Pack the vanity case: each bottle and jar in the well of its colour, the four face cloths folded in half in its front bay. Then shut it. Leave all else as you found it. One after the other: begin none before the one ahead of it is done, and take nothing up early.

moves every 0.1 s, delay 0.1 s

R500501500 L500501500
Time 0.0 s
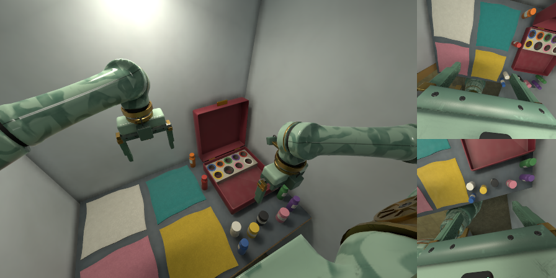C542 R551620314501600501590499544110e620558296 L457596332500600500590500544110e414548274

R499504499
R498508498501500500493
R497513497501500501500 L500501499
R495518496502499501492
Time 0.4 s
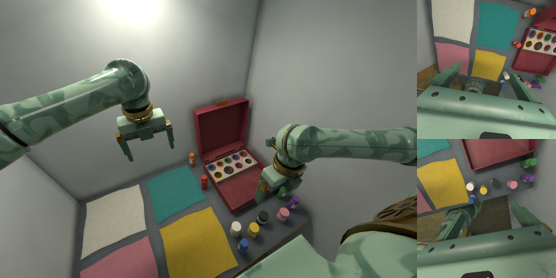C542 R550623314500600501590499544103e620560296 L457596332500600500590500544110e414548274

R493525495502499501500
R491531494503499502490
R489536493503499503500
R488538491504499503491
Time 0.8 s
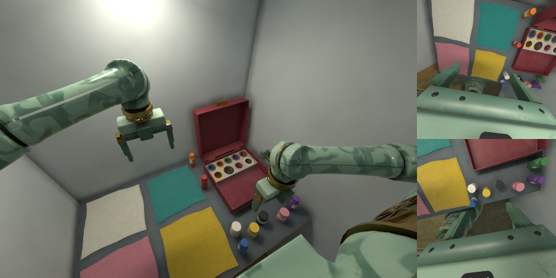C542 R546636312498600505589500546085e618571295 L457596332500600500590500544110e414548274

R487538489505499503500
R486535487507499504492
R485532485509498505500
R485529482511498506491
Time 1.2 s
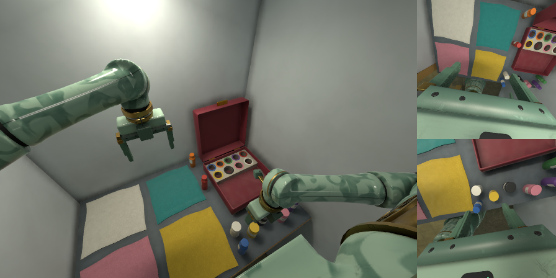C542 R541651306492599514588500548068e615584288 L457596332500600500590500544110e414548274

R485526481512498507500
R486522480512498507496
R488519482511498506500
R491518487508499505500
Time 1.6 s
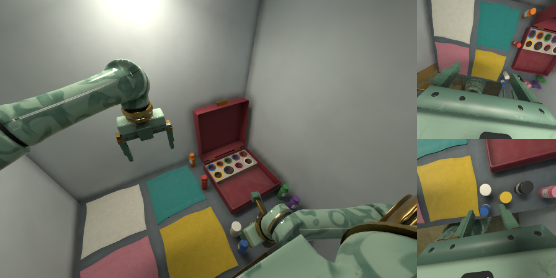C542 R535661298483594530586500551055e614593278 L457596332500600500590500544110e414548274

R494519492506499504500
R496521496
R499519497502500501500
R500514499
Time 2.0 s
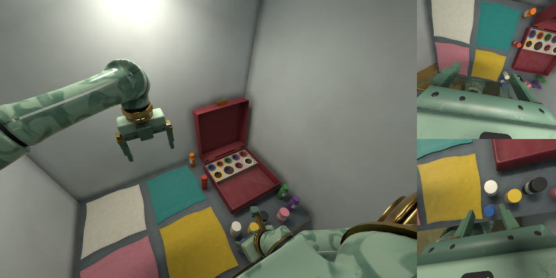C542 R533669296479591536586500551055e613597273 L457596332500600500590500544110e414548274

R500509500501500501500
hold
hold
R500501500500500500497
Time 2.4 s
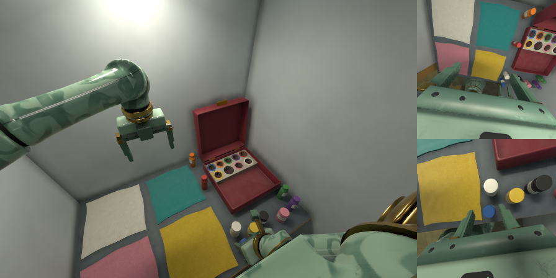C542 R533671296478591536586500551055e613598272 L457596332500600500590500544110e414548274

R500504501500500500497
R501507502
R501510502
R501512502500500500496
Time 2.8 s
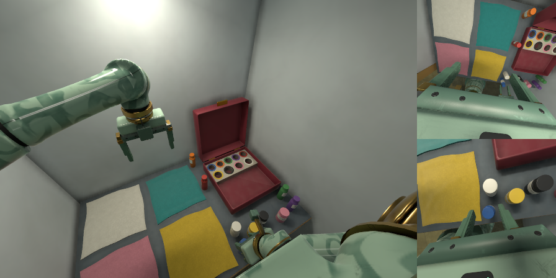C542 R533674297478591536586500551052e612598272 L457596332500600500590500544110e414548274

R500512501
R500511500
R500510500
R500508500
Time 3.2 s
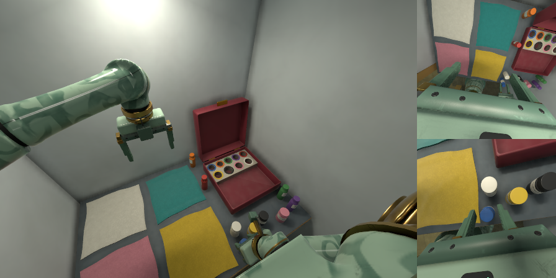C542 R533678297478591536586500551048e611600271 L457596332500600500590500544110e414548274

R501505500
hold
R500501499
R499501499500500500495
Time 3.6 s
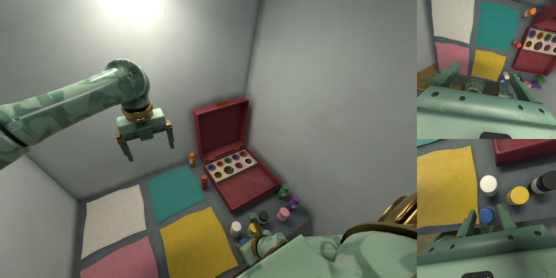C542 R533679297478591536586500551048e611600271 L457596332500600500590500544110e414548274

hold
R500501500500500500495
hold
R500501500500500500495
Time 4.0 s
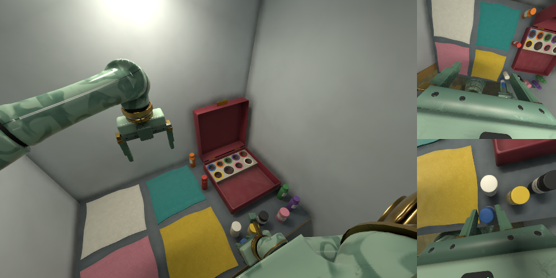C542 R533680297478591536586500551039e611600271 L457596332500600500590500544110e414548274

hold
R500501500500500500495
hold
R500501499500500500495
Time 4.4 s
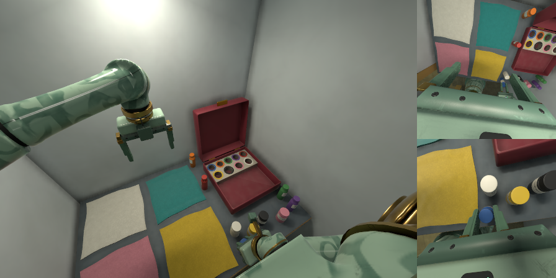C542 R533679297478591536586500551030e611600271 L457596332500600500590500544110e414548274

hold
hold
R500502500
R500502500500500500495
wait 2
R500497500
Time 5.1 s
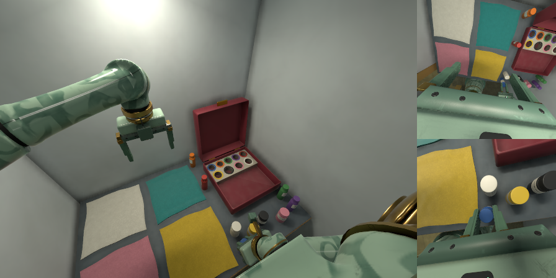C542 R533679297479591536586500551028e611600271 L457596332500600500590500544110e414548274

R500492500
R500484500
R500478501
R499472502
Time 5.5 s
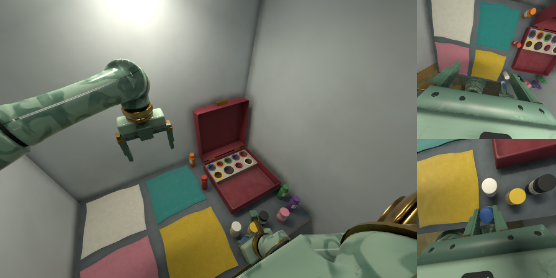C542 R533672297478591536586500551028e613598272 L457596332500600500590500544110e414548274

R498469504
R497471509e503491513
R494473516
R492477524500501500500
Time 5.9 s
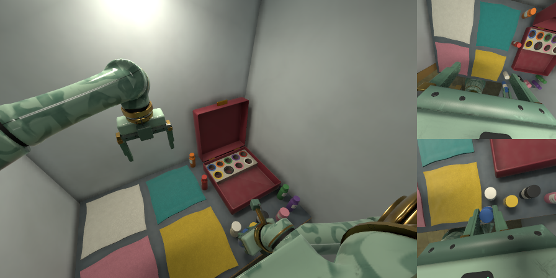C542 R532659301478591536586500551028e614594277 L457596332500600500590500544110e414547274

R489481531
R487483538500501500500
R485483543
R484483545501501500500
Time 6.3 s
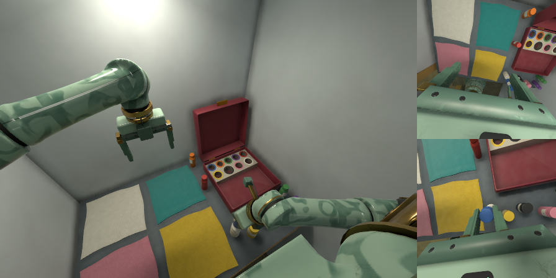C542 R526651317479591536587500550027e609596285 L457596332500600500590500544110e414547274

R485484545501502500500
R485484544
R486483545
R486484546
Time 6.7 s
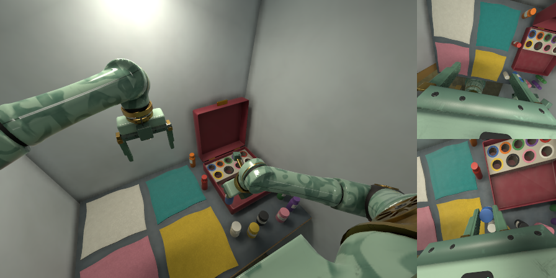C542 R520643337480591537588500548027e600598295 L457596332500600500590500544110e414547274

R486484545
R487484546
R487484546501501500500
R487484546
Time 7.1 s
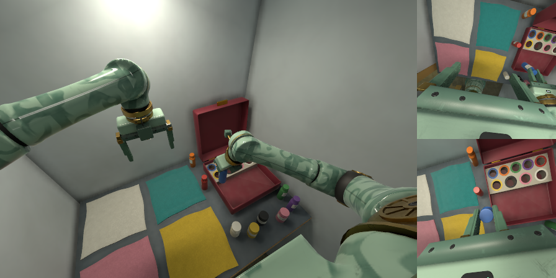C542 R514636357480591537588500548027e589598305 L457596332500600500590500544110e414547274

R487484545
R488484545
R488484545
R489485542
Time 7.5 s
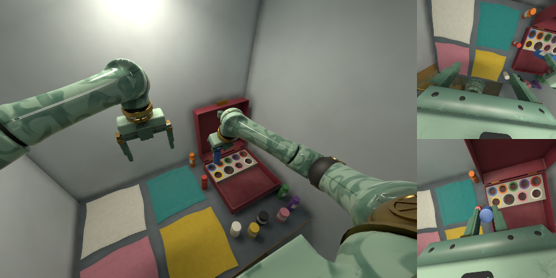C542 R508629377480591537588500548027e576594315 L457596332500600500590500544110e414547274

R490487537
R492490531
R493492524
R495495517
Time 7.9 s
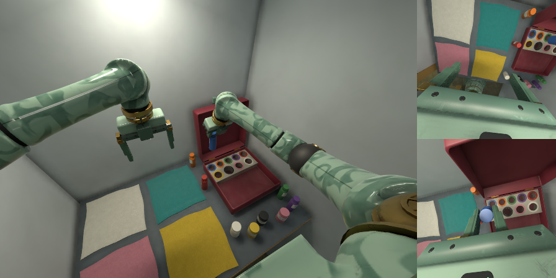C542 R504624391480591537588500548027e565589321 L457596332500600500590500544110e414547274

R498497511
R499499505
hold
hold
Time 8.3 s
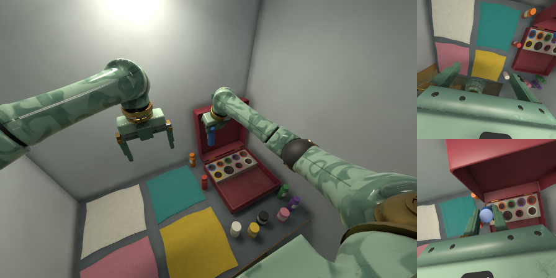C542 R503623394480591537588500548027e563588322 L457596332500600500590500544110e414547274

hold
hold
hold
R501501500
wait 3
R500502499 L500502499
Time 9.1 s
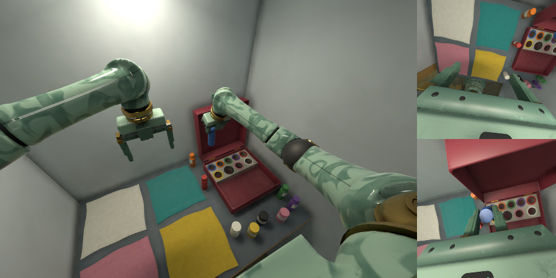C542 R504623394480591537588500547027e563588322 L457596332500600500590500544110e414547274

R500507499e500506500 L500507499e499499500
R500514499e500513501 L500514500e499502501
R500520500e500519501 L500519500e498509501
R500524500e500522501 L500524500e498513501
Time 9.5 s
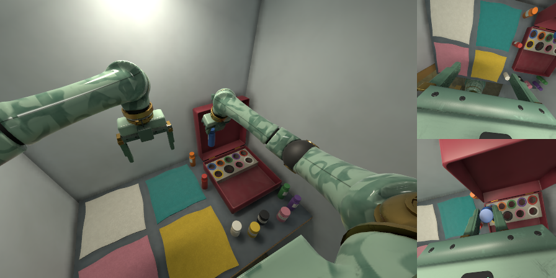C542 R504624394480591537588500547027e563589321 L457597331500600500590500544110e414545274

R500526500e500523501 L500526500e498515502
R500525499e500523501 L500524499e498516502
R500520499e501521502 L500520499e498515502
R500519499e501520503 L500520499e498515502
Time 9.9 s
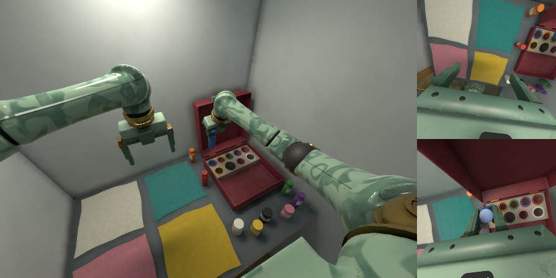C542 R504625392480591537588500548027e564590320 L458598330500600500590500544110e414544273

R500521500e501521503 L500521500e498516502
R500522500e501522503 L500522500e498516502
R500523499e501522502 L500523499e497517503
R500521499e501521502 L500521499e497516502
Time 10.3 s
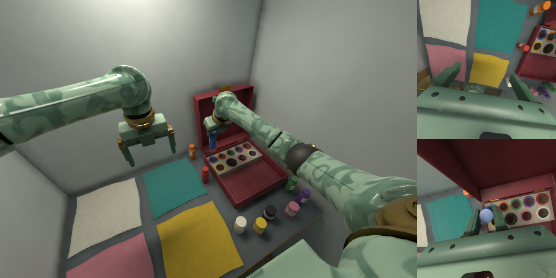C542 R505626390480591537588500547027e566591319 L458598328500600500590500544110e413542272

R500519499e501520503 L500519499e498514503
R500520500e501520503 L500520499e497514503
R501519500e501520504 L500520499e497514503
R501519500e502520504 L500520500e497514503
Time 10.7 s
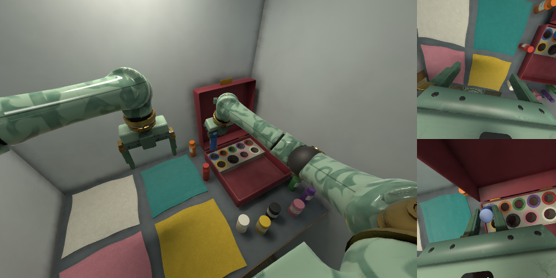C542 R506625389480591537588500548027e567591318 L459598326500600500590500544110e413540271

R500519499e502520504 L500520499e497514503
R500517499e502519505 L500516499e497511503
R500510499e503515505 L500510499e498506502
Le500499501
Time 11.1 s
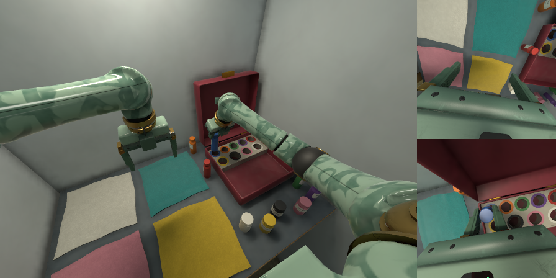C542 R508623386480591537588500547027e570591317 L461596324500600500590500544110e413537270

hold
hold
hold
hold
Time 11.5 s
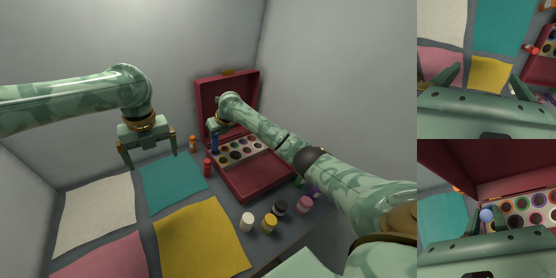C542 R508623386480591537588500547027e570591317 L461595324500600500590500544110e413536270

R501505501
R503508501
R503511501
R503512501
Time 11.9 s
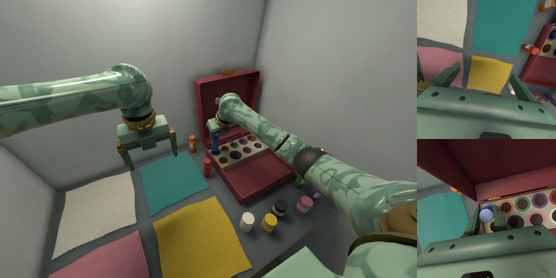C542 R508625387480591537588500548027e570592317 L461596324500600500590500544110e413536270

R501511500
R500509499
R500505499
hold
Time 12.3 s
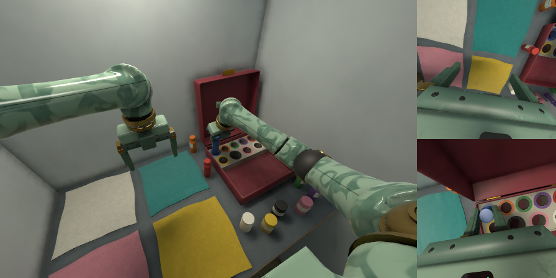C542 R509629387480591537588500548027e570593316 L461596323500600500590500544110e413536270

hold
R500503500
R500506499
R500507499
R501507499
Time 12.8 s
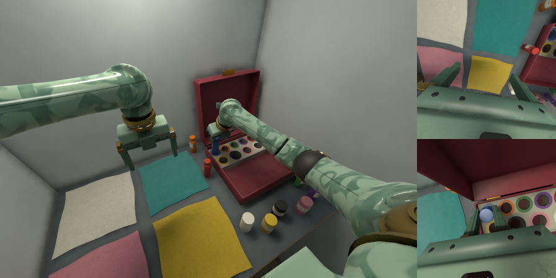C542 R509630387480591537588500548027e570593315 L461596323500600500590500544110e413536270

R501509499
R500510499
R499510499
R500510500
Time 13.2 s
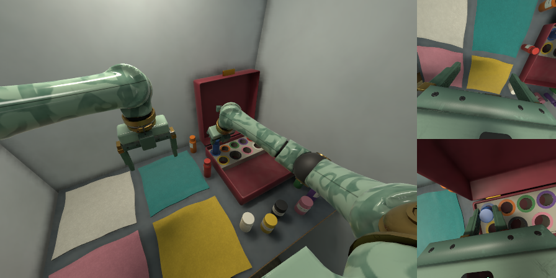C542 R509634386480591537588500547027e570595315 L461596323500600500590500544110e413536270

R500510500
R500509499
hold
hold
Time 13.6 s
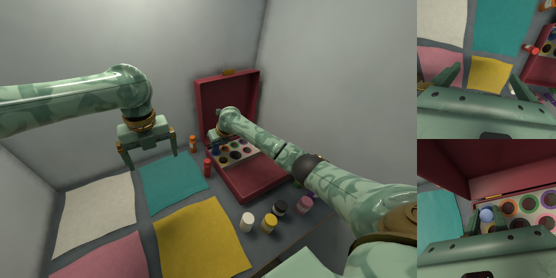C542 R509637387480590538588500548027e570595314 L461596324500600500590500544110e413536270

hold
R500503499499500500519
hold
R500501500
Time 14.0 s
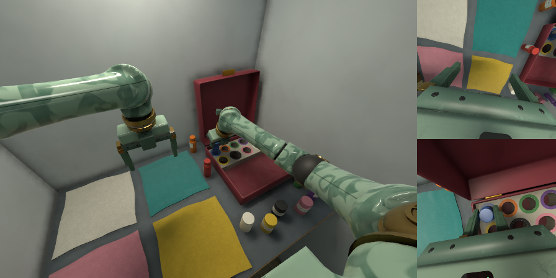C542 R509638386480591537588500548046e570595314 L461596323500600500590500544110e413536270

hold
hold
hold
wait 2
R501497498
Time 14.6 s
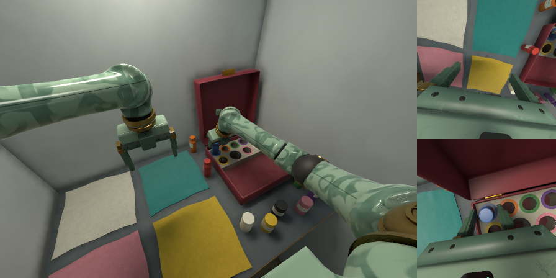C542 R509638387480591537588500548046e570595314 L461596324500600500590500544110e413536270

R502492496
R503487495
R502484493
R501484490
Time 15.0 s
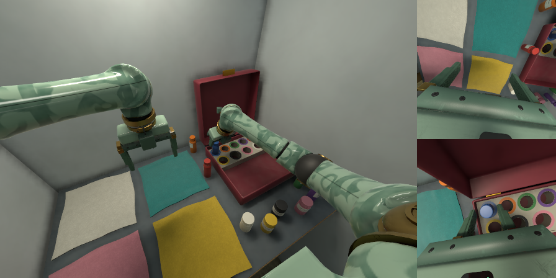C542 R510632384480591537588500548046e572594314 L461596324500600500590500544110e413536270

R499486486500500500503
R494491481501500501500
R489497477502501501500
R486500473503502501500
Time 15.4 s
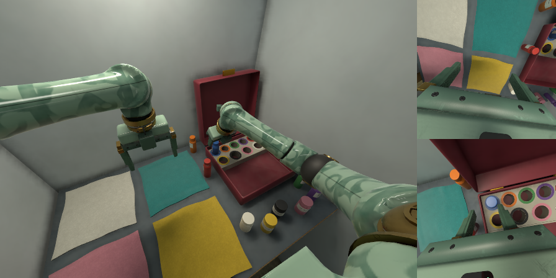C542 R507628377479590539588500547049e575595313 L461596324500600500590500544110e413536270

R483502470503502502500
R483502470502502502500
R485502472502501501500
R488505477502501501503
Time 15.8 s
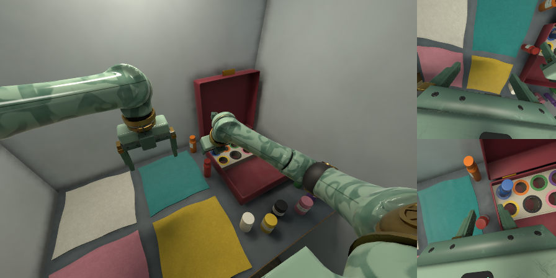C542 R500628364478587544590500544049e575599309 L461596324500600500590500544110e413536270

R490507482
R495509490
R498510496500500500500
R500507499
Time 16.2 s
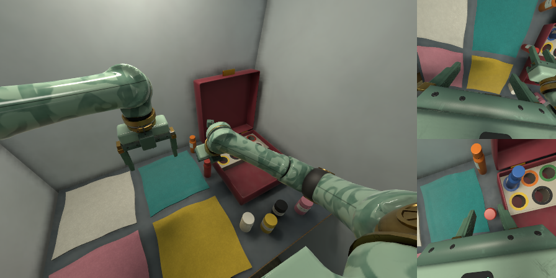C542 R498631359478587545590500544052e574602307 L461596324500600500590500544110e413536270

R500503500
hold
hold
hold
R502505501500500500496
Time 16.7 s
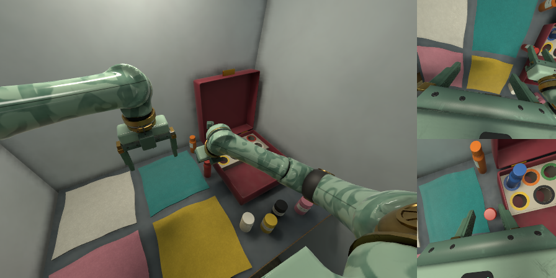C542 R498632360478587545590500544052e574602307 L461596324500600500590500544110e413536270

R504509501500500500495
R504512501
R502514501
R501513500
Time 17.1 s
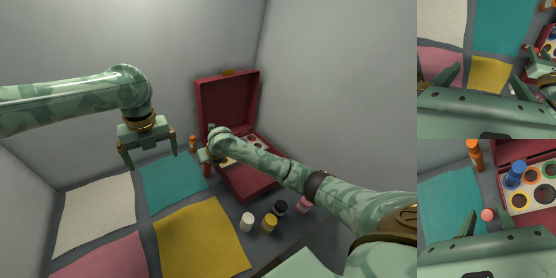C542 R499636360478587544590500544047e575603306 L461596324500600500590500544110e413536270

R500510500
R500506500
R500503499
hold
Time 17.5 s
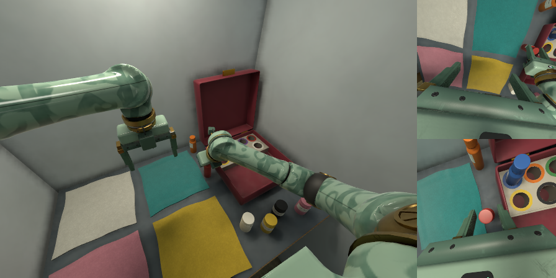C542 R499639360478587545590500544047e575604305 L461596324500600500590500544110e413536270

R500501499501500500495
hold
R500501500500500500495
hold
